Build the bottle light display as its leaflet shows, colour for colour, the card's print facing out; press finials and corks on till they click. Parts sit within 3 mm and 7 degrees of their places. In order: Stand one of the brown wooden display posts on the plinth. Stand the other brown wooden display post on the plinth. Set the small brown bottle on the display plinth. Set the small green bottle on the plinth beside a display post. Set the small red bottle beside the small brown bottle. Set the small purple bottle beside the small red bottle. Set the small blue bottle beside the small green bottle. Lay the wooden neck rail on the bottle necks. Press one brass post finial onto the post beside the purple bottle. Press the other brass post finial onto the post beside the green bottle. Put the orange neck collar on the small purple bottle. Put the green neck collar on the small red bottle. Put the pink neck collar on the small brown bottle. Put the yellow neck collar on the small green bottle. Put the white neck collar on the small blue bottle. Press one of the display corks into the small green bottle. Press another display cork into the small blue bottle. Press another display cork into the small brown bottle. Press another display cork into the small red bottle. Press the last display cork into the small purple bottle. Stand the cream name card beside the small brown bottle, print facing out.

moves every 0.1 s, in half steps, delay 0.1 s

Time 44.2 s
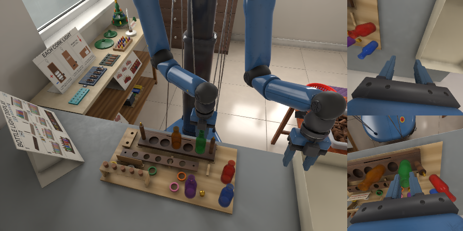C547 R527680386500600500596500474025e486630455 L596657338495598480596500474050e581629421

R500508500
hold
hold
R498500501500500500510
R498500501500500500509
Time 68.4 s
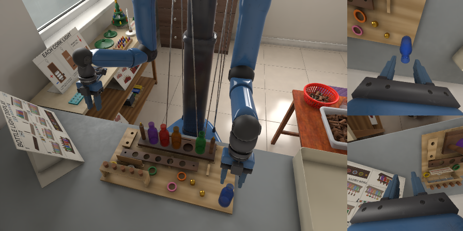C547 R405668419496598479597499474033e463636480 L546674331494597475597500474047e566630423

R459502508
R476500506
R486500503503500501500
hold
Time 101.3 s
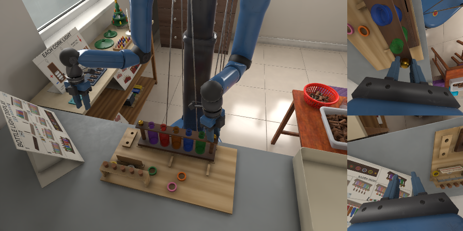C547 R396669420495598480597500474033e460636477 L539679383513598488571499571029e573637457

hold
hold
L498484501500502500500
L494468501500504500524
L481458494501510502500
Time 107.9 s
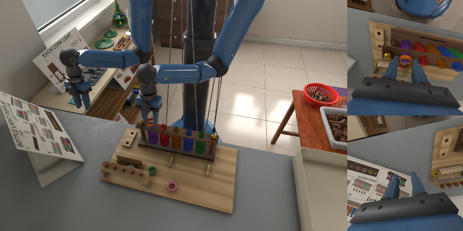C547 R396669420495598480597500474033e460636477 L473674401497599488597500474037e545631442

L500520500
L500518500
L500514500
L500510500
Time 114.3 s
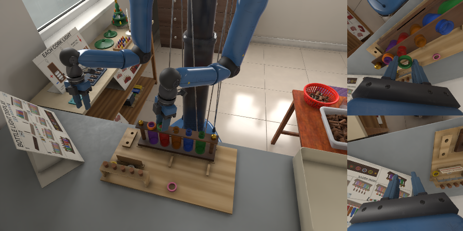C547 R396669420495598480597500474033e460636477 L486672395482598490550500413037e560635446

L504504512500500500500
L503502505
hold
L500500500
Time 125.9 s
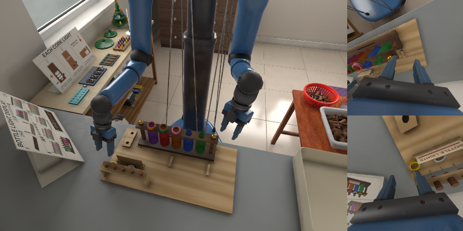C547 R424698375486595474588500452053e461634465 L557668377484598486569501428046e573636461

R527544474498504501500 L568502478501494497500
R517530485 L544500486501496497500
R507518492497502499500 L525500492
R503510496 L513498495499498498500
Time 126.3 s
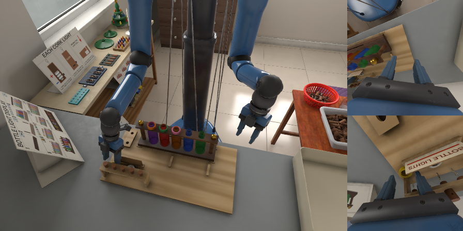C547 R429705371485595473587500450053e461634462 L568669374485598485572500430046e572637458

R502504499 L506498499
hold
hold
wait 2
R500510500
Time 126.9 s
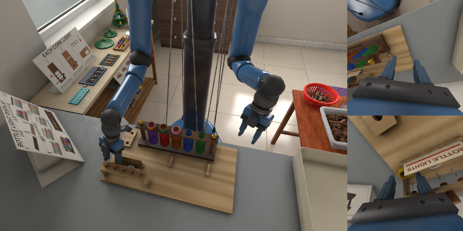C547 R429706371485595473587500450053e461633461 L569668374486598485572500431046e572637458

R499518498 L500500500
R496518497
R496514497500500500460
R498510496500500500460
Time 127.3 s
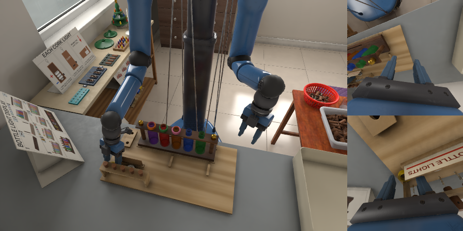C547 R428710370485595473587500450053e461633460 L569669374486598485572500431046e572637458

R499506498500500500460
hold
R500500500500500500462
hold
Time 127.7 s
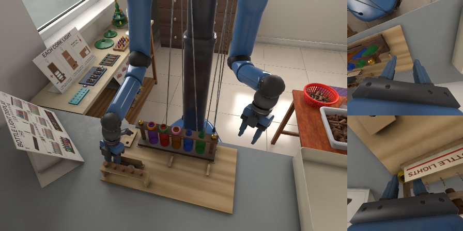C547 R428711370485595473587500450037e460633459 L569669374486598485572500431046e572637458

hold
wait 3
R501486502
R501472502
R497464506
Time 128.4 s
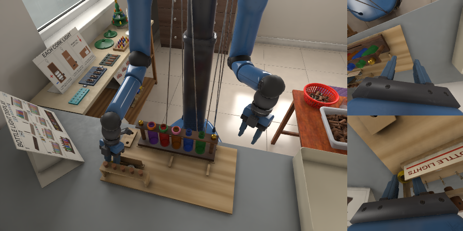C547 R428708370485595473587500450037e461633460 L569669374486598485572500431046e572637458

R493460513500498500500
R491450523
R495440530500498500500
R509430534500496500500
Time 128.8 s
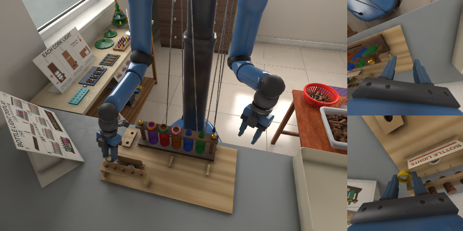C547 R427697375485595473587499451037e462635466 L569669374486598485572500431046e572637458

R526426536501494502500
R551432530501494502500
R576442521502494499500
R592454513502494499500
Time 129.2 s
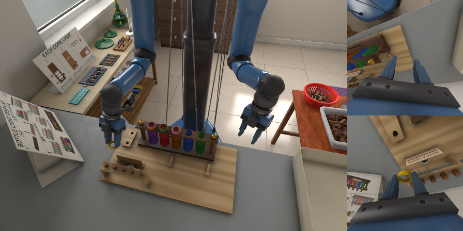C547 R437682381486595472589500455037e466636474 L569668374486598485572500431046e572637458

R601462508500492500500
R607468505500492500500
R607472503501492497500
R609474502501490497500
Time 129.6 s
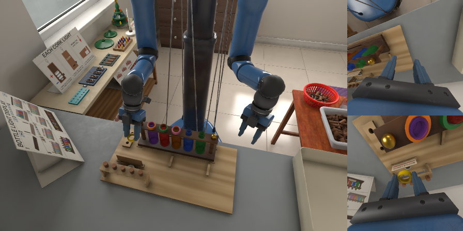C547 R460674383487595471592500460037e468636477 L569669374486598485572500431046e572637458

R610476504500490500500
R611480505500490500500
R612486507501492497500
R612494507501492497500
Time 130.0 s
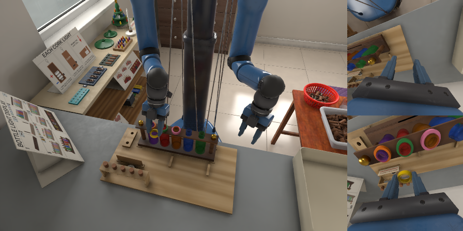C547 R484670384489595471594500466037e471636475 L569669374486598485572500431046e572637458

R614500506500492500500
R612504507500494500500
R611504505501494497500
R607506505501494497500
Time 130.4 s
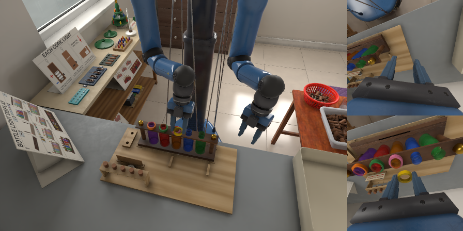C547 R508670385491595470596501471037e476635470 L569669374486598485572500431046e572637458

R597506504
R573506502499496498500
R549504504
R529504503
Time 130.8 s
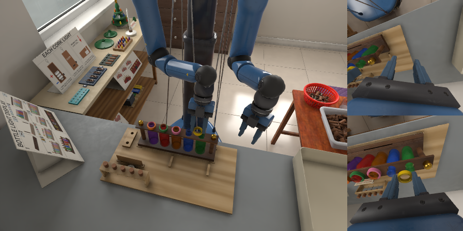C547 R525671386492595470596500474037e482634466 L569669374486598485572500431046e572637458

R516502501
hold
hold
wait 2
R500500500
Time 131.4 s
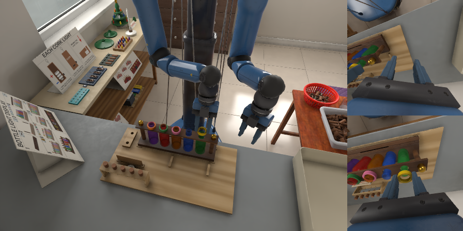C547 R527672386492595470596500474037e483633465 L569669374486598485572500431046e572637458

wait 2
R500506500
R499512498
R499516498
R500516500
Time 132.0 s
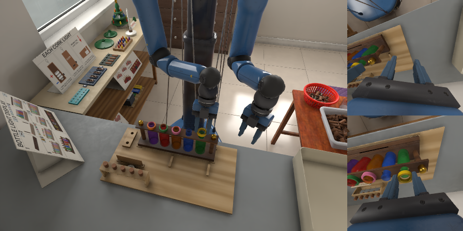C547 R527674386492595470596500474037e483633465 L569669374486598485572500431046e572637458

R500518500
R500518500
R500516500
R500512500
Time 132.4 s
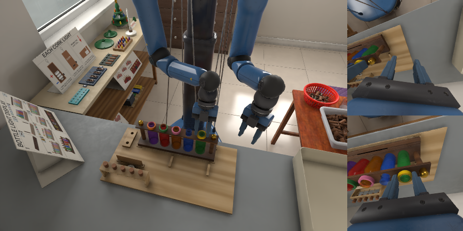C547 R527678386492595470596500474037e482634466 L569669374486598485572500431046e572637458

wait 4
R500502500
hold
hold
R500502500500500500510
R500502500500500500509
hold
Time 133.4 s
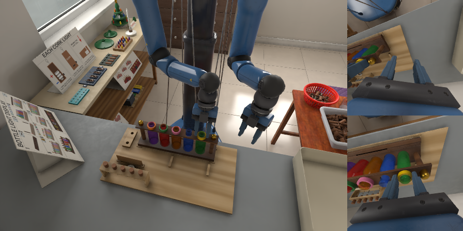C547 R527679386492595470596500474037e482634466 L569669374486598485572500431046e572637458

hold
hold
hold
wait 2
R499486503
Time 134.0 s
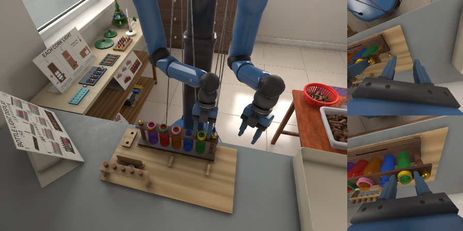C547 R527679386492595470596500474046e482634466 L569668374486598485572500431046e572637458

R494470505503500501507
R480458501
R461456495
R439470487502500499500
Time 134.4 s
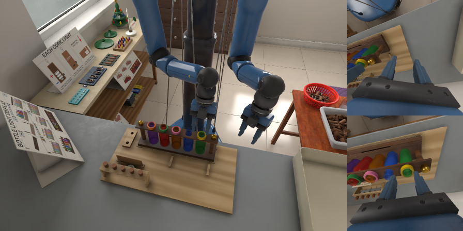C547 R522671386492595471597500474053e481634466 L569669374486598485572500431046e572637458

R421490478
R408510471502500499500
R402524468504500500500
R402532463504500500500
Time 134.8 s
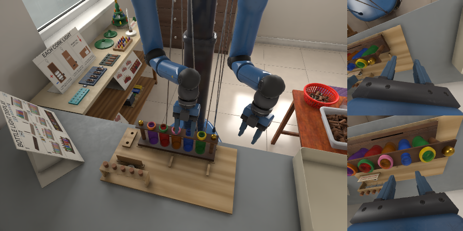C547 R503672380493596473597500474053e476635467 L569668374486598485572500431046e572637458

R404538462
R405542461503500501500
R407544460504500500500
R410548461
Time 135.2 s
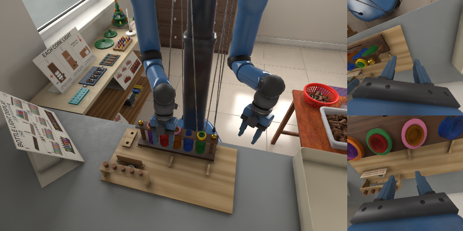C547 R482681371494597476597500474053e472634464 L569668374486598485572500431046e572637458

R409552464503502501500
R410556470503500501500
R414560477502500499500
R420562490502500499500
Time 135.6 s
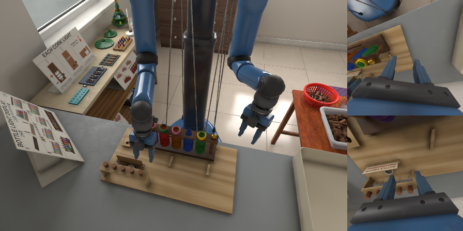C547 R462694365495598479597499474053e467633457 L569669374486598485572500431046e572637458

R428562501
R446550505501500502500
R468534508
R483520507
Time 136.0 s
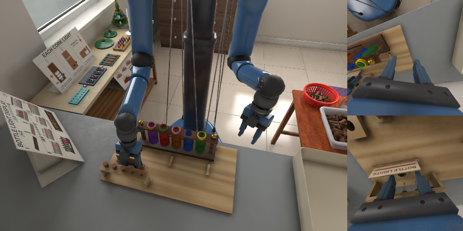C547 R450705365495598480597500474053e464632455 L569668374486598485572500431046e572637458

R491512505
hold
hold
hold
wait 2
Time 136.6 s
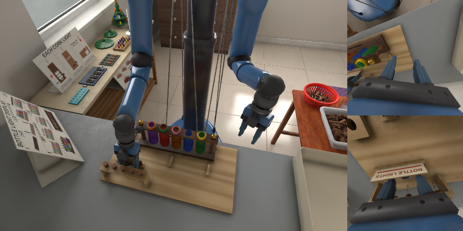C547 R449706366494598480597500474053e464632455 L569669374486598485572500431046e572637458

R501514497
R500526496502500499460
R500522496502500499460
R498512496500500500460
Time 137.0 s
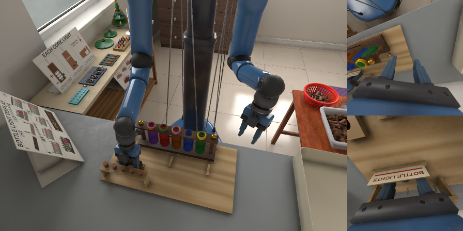C547 R449710365495598480597500474053e463631453 L569669374486598485572500431046e572637458

R500506500
R500502500498500501461
hold
hold
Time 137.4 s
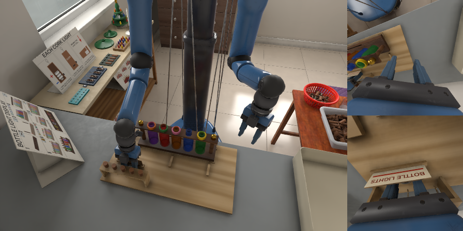C547 R448711365494598480597500474038e464631453 L569668374486598485572500431046e572637458

hold
hold
hold
hold
R500484500
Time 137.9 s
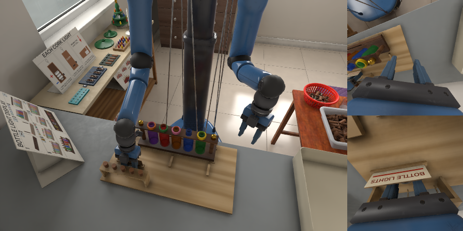C547 R448711365494598480597500474038e464631453 L569669374486598485572500431046e572637458

R501464502
R501446502500498500500
R504438507502494499500
R518440518502488499500
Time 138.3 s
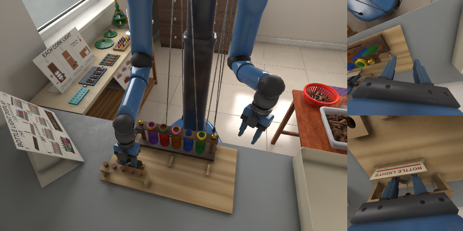C547 R449702365495598479597500475038e464632456 L569669374486598485572500431046e572637458

R536446526500484500500
R553444533500480500500
R566438536500474500500
R574436538500470500500
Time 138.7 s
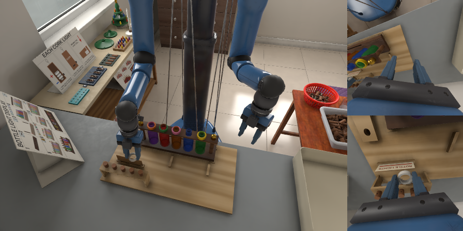C547 R458689372497598479599500489038e467635465 L569669374486598485572500431046e572637458

R576438537502470499500
R577442534502468499500
R579446531502464499500
R585460525502464499500
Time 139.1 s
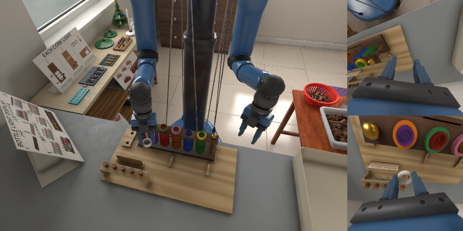C547 R474676379502598479599501512038e469636470 L569669374486598485572500431046e572637458

R593476522502466499500
R598488523500468500500
R599498525499472498500
R594502525499478498500
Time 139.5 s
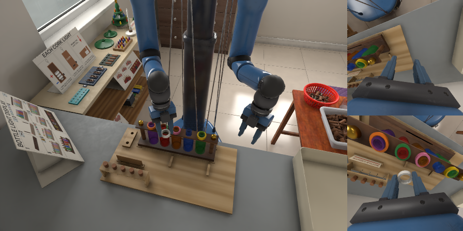C547 R495671385507598481593501537038e472636471 L569669374486598485572500431046e572637458

R584504522502482499500
R563504517502486499500
R540504511499492498500
R522504507499494498500
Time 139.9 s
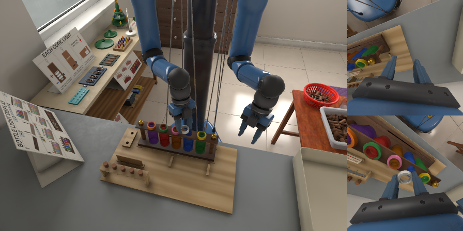C547 R511672389509598482588500548038e474635471 L569669374486598485572500431046e572637458

R512504505
R505500502
hold
hold
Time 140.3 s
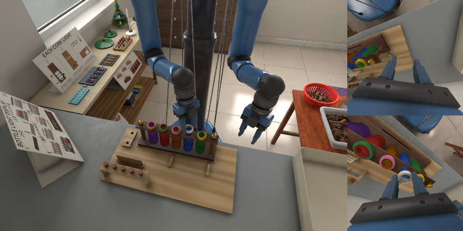C547 R513672390510598482587500550038e474635471 L569669374486598485572500431046e572637458

R500500500
hold
R500500500
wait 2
R500504500
R501510497
R499514498
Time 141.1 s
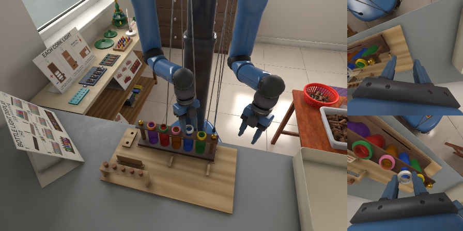C547 R513674390510598482587500550038e474635471 L569669374486598485572500431046e572637458

R500518500
R500520500
R500518500
R498514501
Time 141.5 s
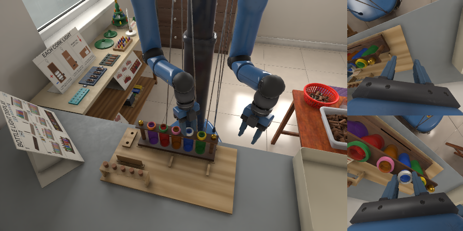C547 R513678390510598482587500549038e474636471 L569669374486598485572500431046e572637458

R500510500
R500506500
hold
hold
R500500500500500500510
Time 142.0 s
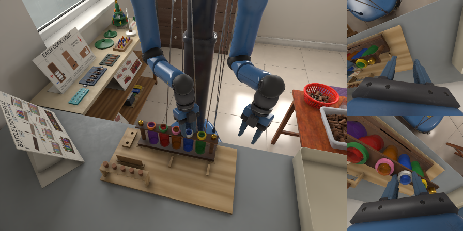C547 R513679390510598482587500549038e474636472 L569669374486598485572500431046e572637458

R500500500500500500508
hold
hold
hold
hold
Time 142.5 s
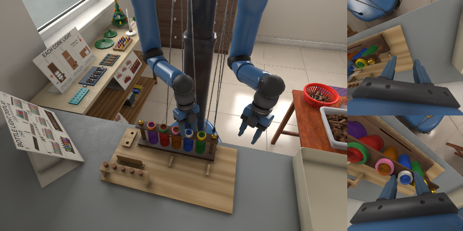C547 R513679390510598482587500549046e474636472 L569669374486598485572500431046e572637458

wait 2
R496488502500498500500
R491476500500496500483
R473464492500492500500
R454456481500488500500
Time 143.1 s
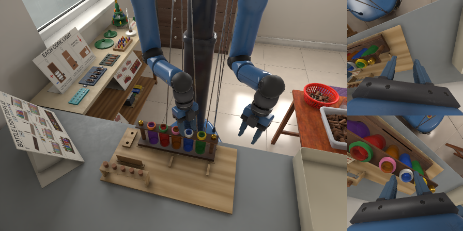C547 R510674389511598482585500552037e474636471 L569669374486598485572500431046e572637458

R438464467499486498500
R429480454499484498500
R424502445499480498500
R420516438497476499500
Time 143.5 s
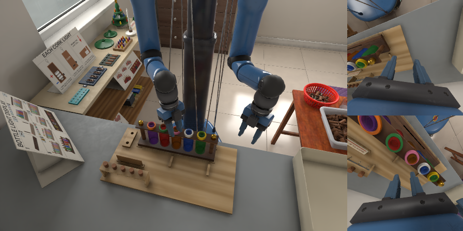C547 R495670379515597483578499563029e472635465 L569668374486598485572500431046e572637458

R423526439497472499500
R428530440497468499500
R430534439497472499500
R427536439497476499500
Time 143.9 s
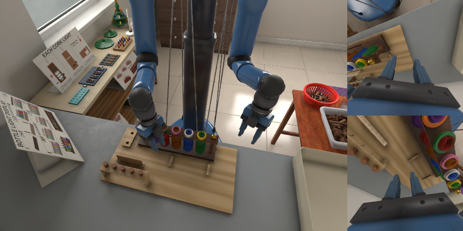C547 R479677366520597485562499579029e468631453 L569668374486598485572500431046e572637458

R430536439497482499500
R436532443498486501500
R452524460498490501500
R468516474498494501500
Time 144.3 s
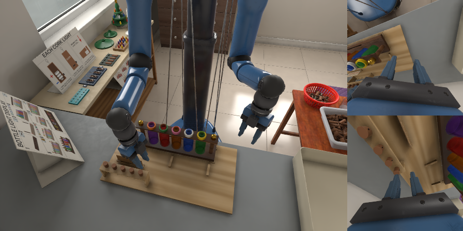C547 R465684354522597487552499586029e463626441 L569669374486598485572500431046e572637458

R483512484498496501500
R494506492
R498502496
hold
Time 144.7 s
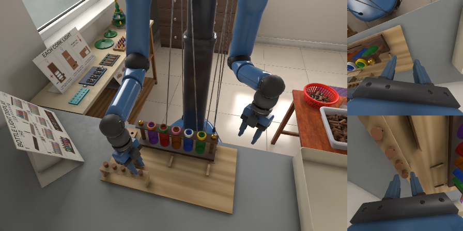C547 R463686352522597487550500586029e461624438 L569669374486598485572500431046e572637458

hold
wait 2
R504514498
R504528495
R504530495
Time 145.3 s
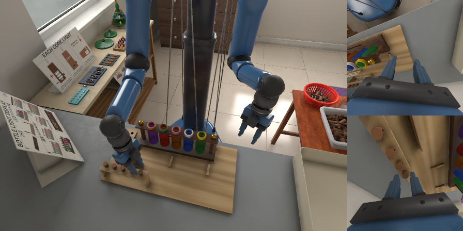C547 R463688351522597487550500586029e462624437 L569668374486598485572500431046e572637458

R505524497500500500471
R506516499
R504510498
hold
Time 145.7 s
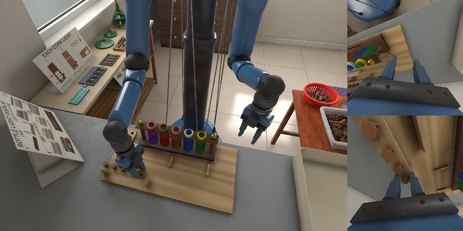C547 R464692351522597487550500586018e462623436 L569669374486598485572500431046e572636458

hold
hold
hold
hold
